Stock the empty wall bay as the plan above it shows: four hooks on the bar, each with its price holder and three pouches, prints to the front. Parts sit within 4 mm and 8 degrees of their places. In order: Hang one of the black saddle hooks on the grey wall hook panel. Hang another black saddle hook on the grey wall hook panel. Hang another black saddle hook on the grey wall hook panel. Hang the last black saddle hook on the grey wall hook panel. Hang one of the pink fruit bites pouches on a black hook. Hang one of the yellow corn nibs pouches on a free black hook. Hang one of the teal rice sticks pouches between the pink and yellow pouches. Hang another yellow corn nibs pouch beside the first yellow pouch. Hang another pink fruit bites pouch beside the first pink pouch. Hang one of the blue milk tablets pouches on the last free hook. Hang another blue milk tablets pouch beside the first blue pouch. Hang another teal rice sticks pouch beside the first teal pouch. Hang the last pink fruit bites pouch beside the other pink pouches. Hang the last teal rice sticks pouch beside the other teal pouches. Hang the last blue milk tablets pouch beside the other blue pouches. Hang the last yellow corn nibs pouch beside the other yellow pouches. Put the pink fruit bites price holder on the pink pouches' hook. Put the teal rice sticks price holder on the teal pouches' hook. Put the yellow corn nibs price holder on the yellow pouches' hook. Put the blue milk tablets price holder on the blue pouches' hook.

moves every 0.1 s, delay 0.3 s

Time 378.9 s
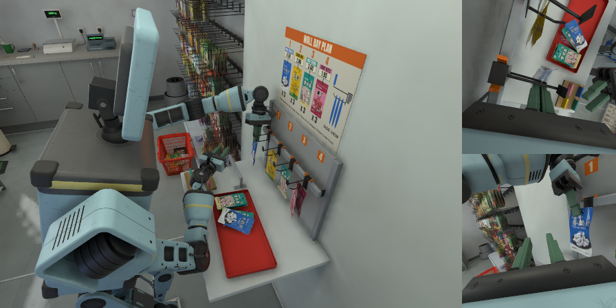C536 R492664483545488588589500454030e469688359 L529663490493595469410480461002e458626502

R512523451484506540500 L517501506505501485500
R513528446482511543500 L521499507505500483500
R514533443480516545500e507498488 L523498507504499484500
R514536442478520544500e503499496 L522498506503499487510
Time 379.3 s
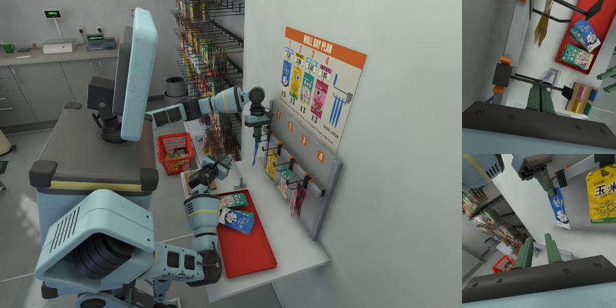C536 R497670467545523586581531449025e479687349 L531665491506596474407496464002e454628505

R514538442476525541500e498501503 L511501503502500493506
R510540443475528538500e495502508 L501501500501500497507
R508538446474530532500e495500510 L498499500
R508538450473530527500e503495506 L498501500
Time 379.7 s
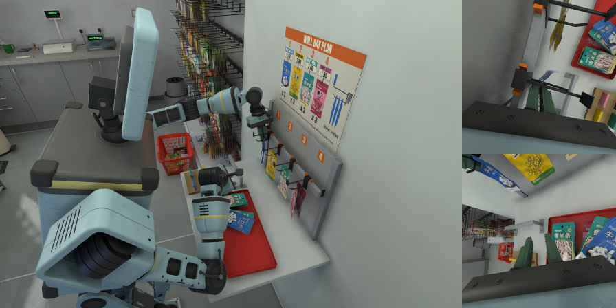C536 R502684442532572561537550422025e482686343 L539665493524595479408515465009e451630508

R507534458475527522500e523485495 L498501499500500500506
R507527467480522516500e533479487 L497501499
R505518477486516510500e526481489 L497500499
R502508489493508504500e512489495 L497495500
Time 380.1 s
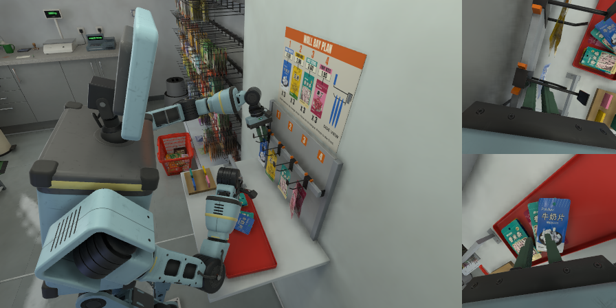C536 R506700421510598519482520404025e481686346 L538664493526595480408517465016e450630509

L496490502
R500500500 L495483504
L495481504
L496484503
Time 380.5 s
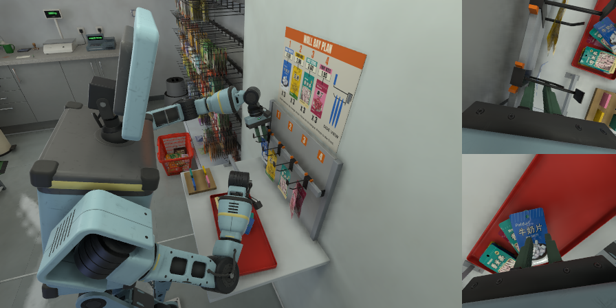C536 R507707413501600501463501407025e492679341 L537663493526594480408518465017e449630510

L497490502
hold
hold
hold
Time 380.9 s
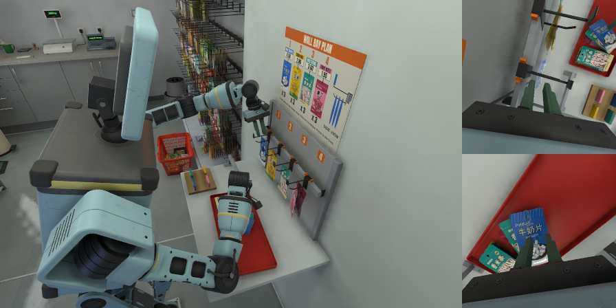C536 R507707413501600501463501407025e492679341 L535656495526594480408518465017e448628511

L500500500
hold
hold
hold
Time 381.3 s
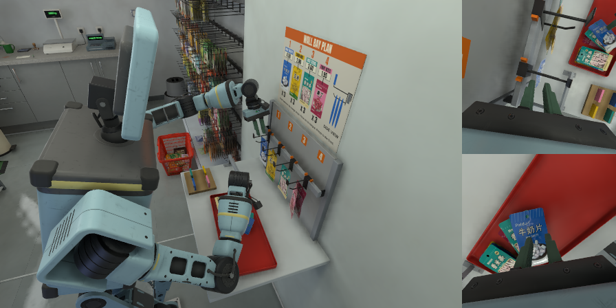C536 R507707413501600501463501407025e492679341 L535656495526594480408518465017e448627511

hold
hold
hold
hold
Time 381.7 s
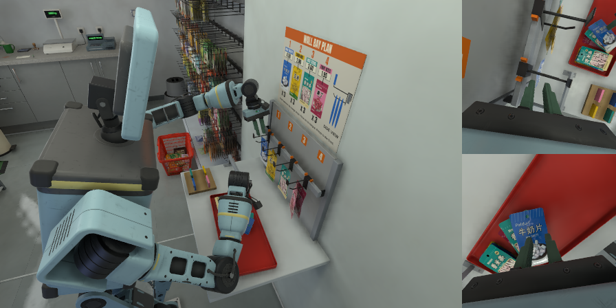C536 R507707413501600501463501407025e492679341 L535656495526594480408518465017e448627511

hold
hold
hold
hold
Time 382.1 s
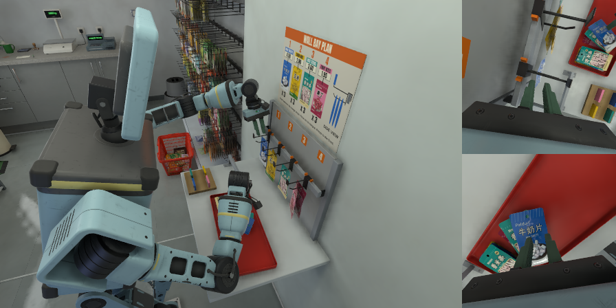C536 R507707413501600501463501407025e492679341 L535656495526594480408518465017e448627511

hold
hold
hold
R498505499499501501503
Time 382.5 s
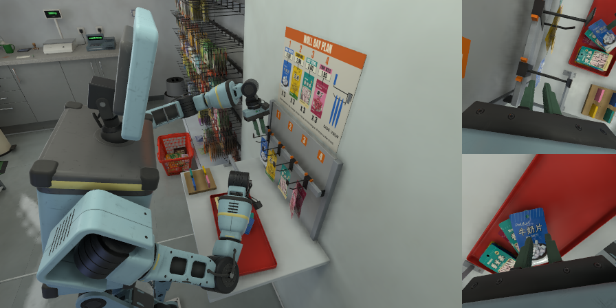C536 R507707413501600501463501407025e492679341 L535656495526594480408518465017e448627511

R496511497e501501494
R496515497500502500500e504499490 Le499497501
R497514497e506498489
R499512497500501500500e505497491
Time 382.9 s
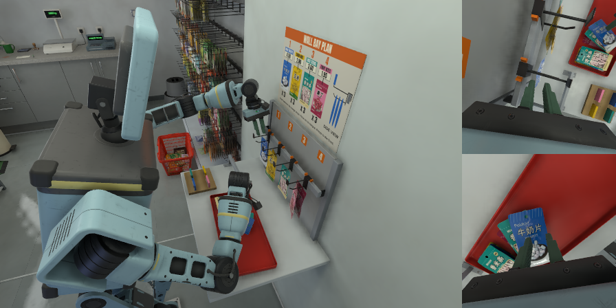C536 R507708412500600500462500407028e491679341 L535656495526594480408518465017e448627511

R500510496e505497492
R503507494e505496490
R504506491e505497488
R505504489e506496487
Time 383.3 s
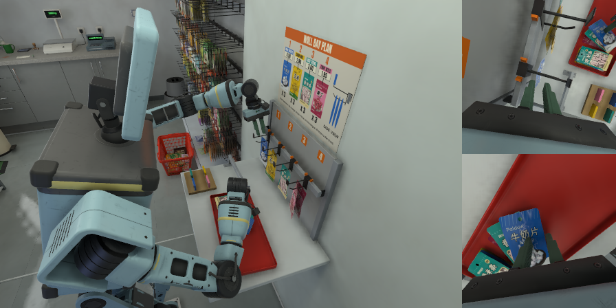C536 R506713411500600500461500408028e493679337 L535656495526595480408517465017e448627511

R505505488e506496486
R505504488
R505504488
R505504488
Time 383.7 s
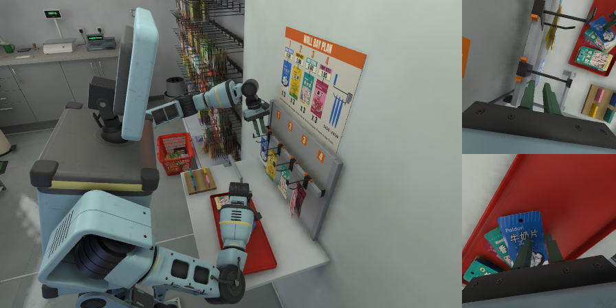C536 R507716408500600500460500408028e496677333 L535656495526594480408517465017e448626511

R505503489
R504503492
R503503495
hold
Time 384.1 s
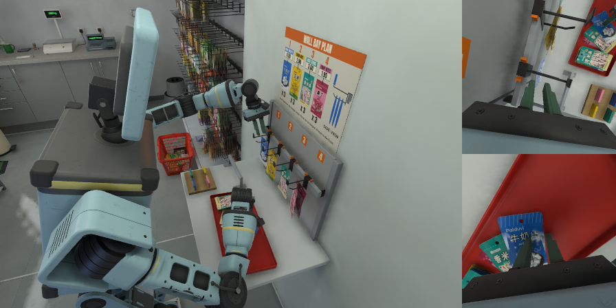C536 R510718402500600500461500408028e497677327 L535656495526594480408518465017e448626511

hold
hold
hold
R500502498
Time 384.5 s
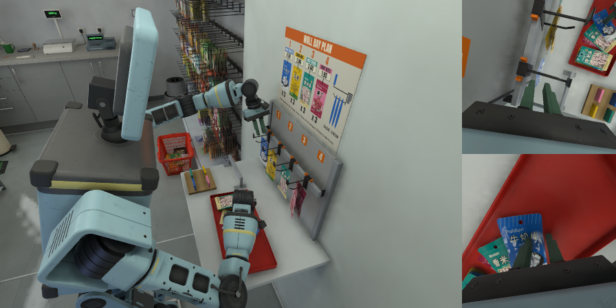C536 R511718401500600500461500408028e497677325 L535656495526594480408518465017e447626511

hold
hold
hold
hold
hold
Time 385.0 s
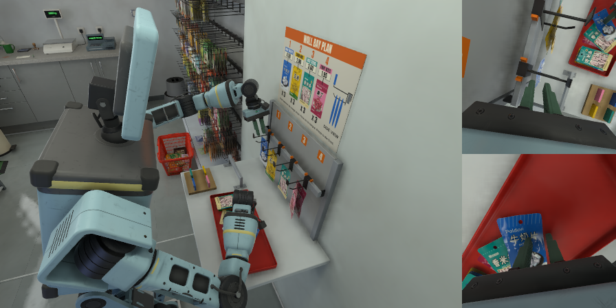C536 R511718400500600501461500408028e497677325 L535656495526594480408517465017e448627511

hold
hold
hold
hold
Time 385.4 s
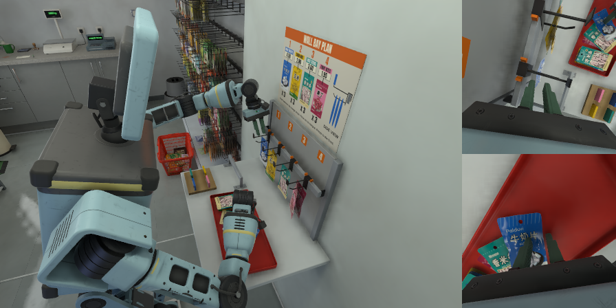C536 R511718400500600500461500408028e497677325 L535656495526594480408518465017e448626511

hold
hold
hold
hold
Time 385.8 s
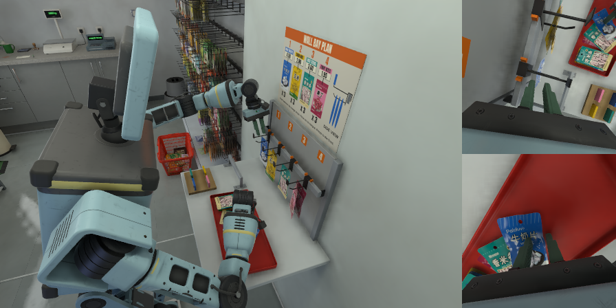C536 R511718400500600500461500408028e497677325 L535656495526594480408518465017e448626511

hold
R500502499500500500486 L497492499
R500502499500500500479 L492483498
L485473495500500499500
R500502500499500500495 L479470489500501497500
L474476476501503493500
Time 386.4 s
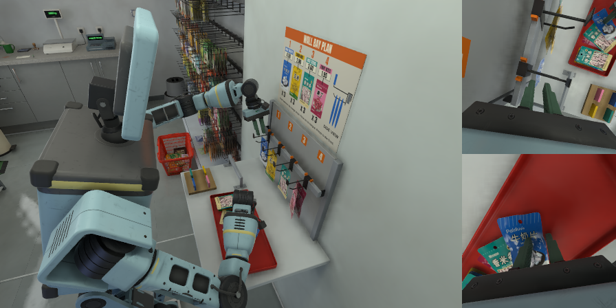C536 R511718400500600501461501408025e497677325 L534655495526594480408517465017e447626511

L472487464501505490533
R499502499 L472497456501506489500e476506513
L475502455501505490500
L484502470500503494500
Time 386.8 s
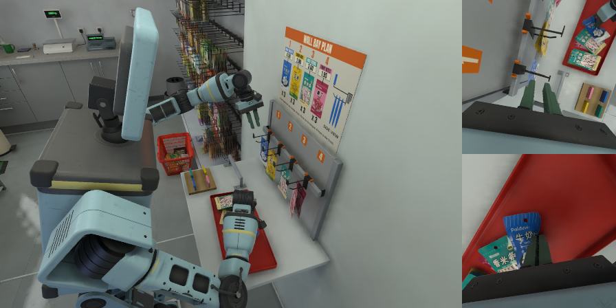C536 R511718400501600500461501408003e497676325 L526643489531593480409523467017e441624516

hold
R500502500500500501495
L501501500
hold
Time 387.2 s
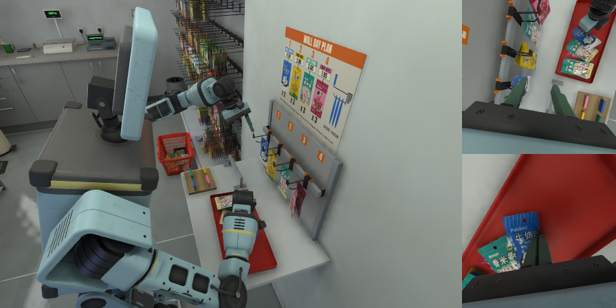C536 R511718400501600500461501408002e497676325 L516643473542588480411536473050e433627520

hold
hold
R500502500499500500500
hold
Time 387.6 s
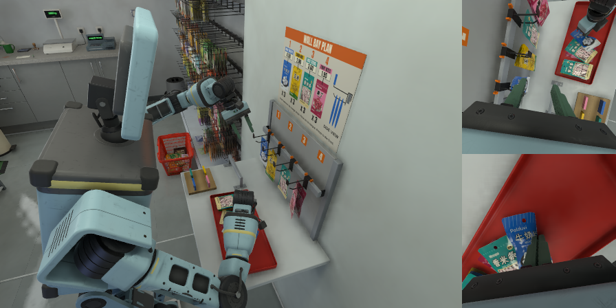C536 R511718400500600501461501408002e497676325 L516643472542588479411536473050e433627520

hold
hold
R499501499 L499501497
R499495500 L491504479502502496500
R500487500500500500500e508492499 L482507459503503493500
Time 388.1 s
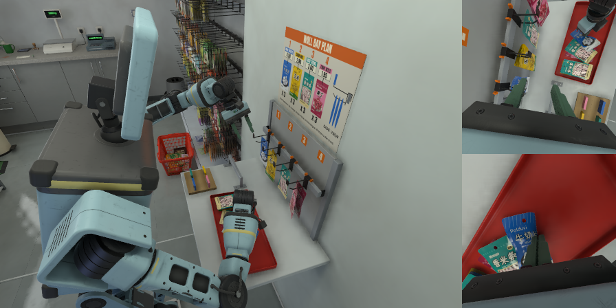C536 R511718400500600500461500408002e497676325 L516643472542588479411536473050e433627520

R501475501502499499500e517482496 L478510449502504491500
R501468501504498498500e520475491 L480510451501504492500
R501469504511493493500e513481483 L485509461501503494500
R503473507517488489500 L490507474501502496500
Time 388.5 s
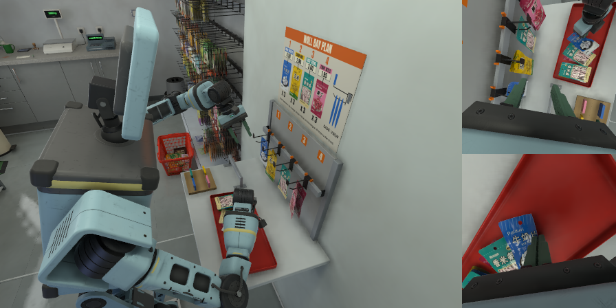C536 R511715400500600500461500408002e498675325 L512644464546586480412541476050e433628519

R503477508520484485500 L495505486
R503477510522482481500e491504467
R502479511521481479500e488507468
R502478512520481478500 L500500500
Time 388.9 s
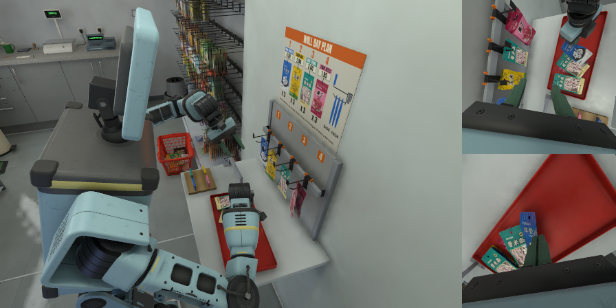C536 R511704401507599512468513406002e504667318 L506648448553582480416550480050e437631517

R502478513519482476500
R502477514517483474500
R500478515515485472500
R500478516514486471500
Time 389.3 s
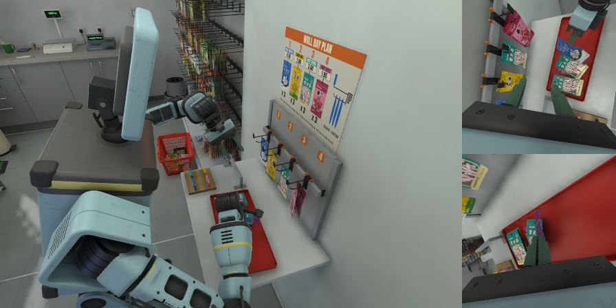C536 R512693406527583549507549413002e500669305 L505648445554582479416551481050e437631517

R499478517513487470500
R499478518512489468500
R498478520510491467500
R498479522508492467500
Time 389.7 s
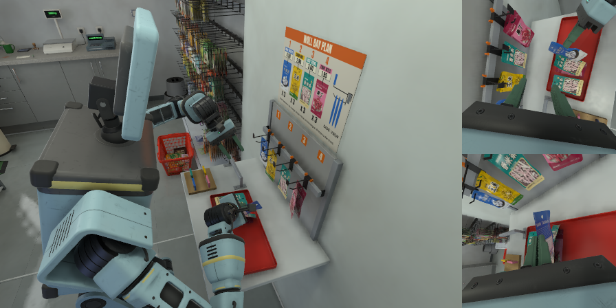C536 R513683413541554574547557432002e496670297 L505648445554582479416551481050e437631517

R498479524506494466500
R497480524505497467500
R496485520503498474500
R498490514501499482500
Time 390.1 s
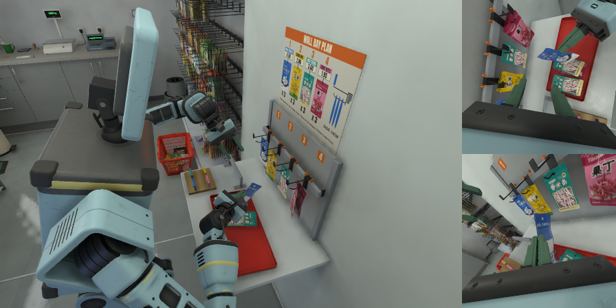C536 R512674421547520586579535449002e492675298 L505648445554582479416551481050e437631517

R499495507500500491500
L500500500
hold
R500500500500500500500
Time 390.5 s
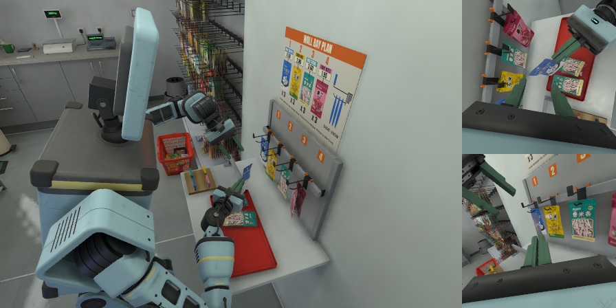C536 R511667429547498588588506453002e489681305 L505648445554582479416550481050e438631517

hold
hold
hold
hold
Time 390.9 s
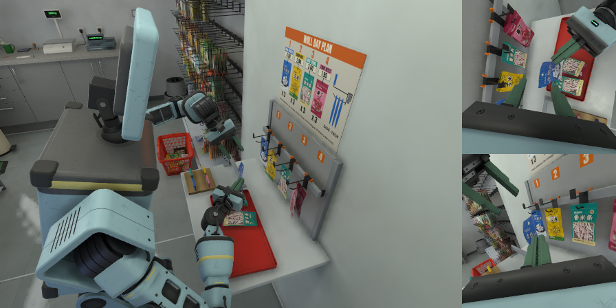C536 R511666430547496588588502453002e489681305 L505648445554582479416551481050e437631517

hold
hold
hold
hold
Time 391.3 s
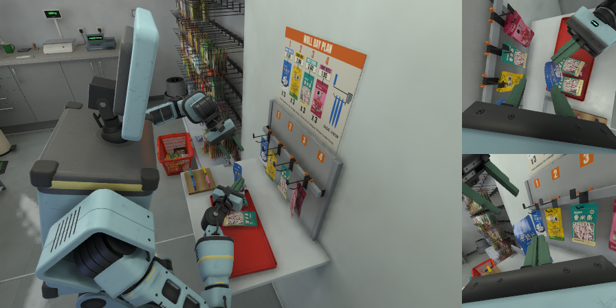C536 R511666430547496588588502453002e489681305 L505648445554582479416551481050e437631517

hold
hold
hold
hold
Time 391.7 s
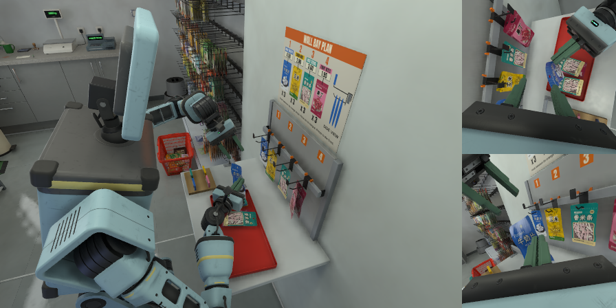C536 R511666430547496588588502453002e489681305 L505648445554582479416551481050e437631517

hold
hold
hold
hold
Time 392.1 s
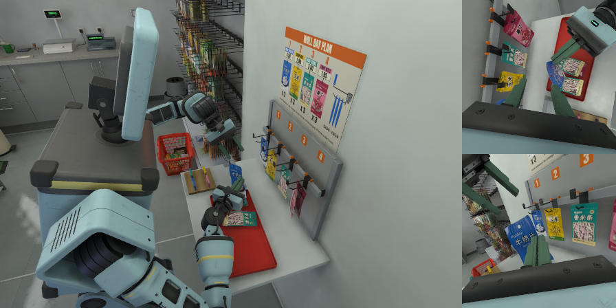C536 R511666430547496588588502453001e489681305 L505648445554582479416551481050e437631517

hold
hold
hold
hold
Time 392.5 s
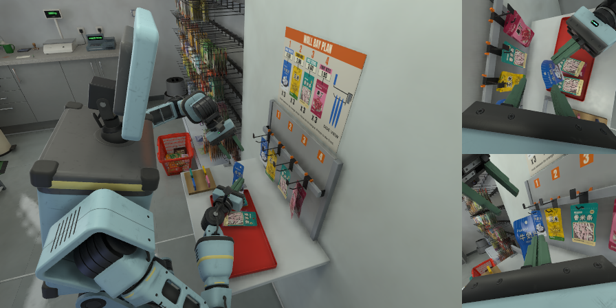C536 R511666430547496588588502453001e489681305 L505648445554582479416551481050e437631517

hold
hold
hold
hold
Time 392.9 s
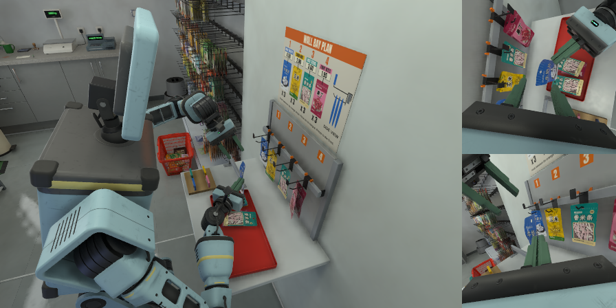C536 R511666430547496588588502453001e489681305 L505648445554582479416551481050e437631517

hold
hold
hold
hold
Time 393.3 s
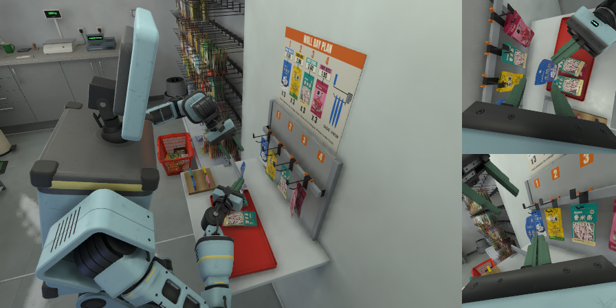C536 R511666430547496588588502453001e489681305 L505648445554582479416551481050e437631517

R501500501502500498500 L502502501499501505500
R502501502505500495500 L505504503498504511500
R503503503508500493500 L509507505498506518500
R502504503510500491500 L511509507497508523500
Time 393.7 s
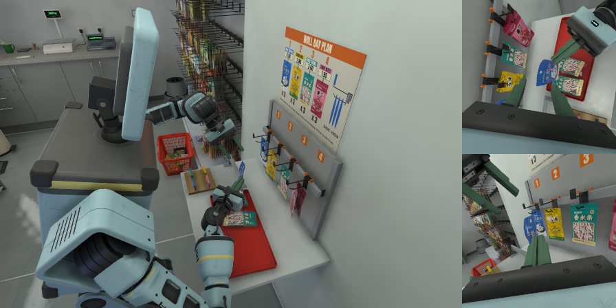C536 R511666430547496588588502453001e489681305 L505648445554582479416551481050e437631517

R501504503509500492500 L512510507496510526500
R501504502506500494500 L511509507496509526500
R501502501503500497500 L508511504497507521500
L506516500498505515500
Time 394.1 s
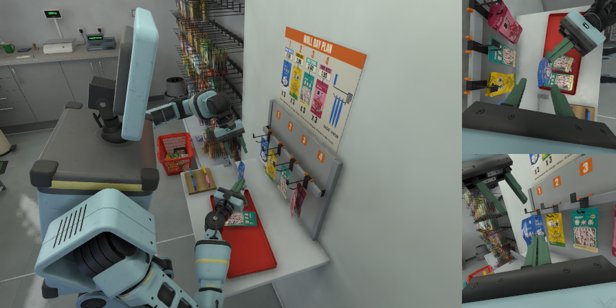C536 R512667432546482587588498453001e479689307 L509651447530591473405527487050e443631514

L502521496499503508500
L500523493e501508498
L499519494
L499512496500499499460
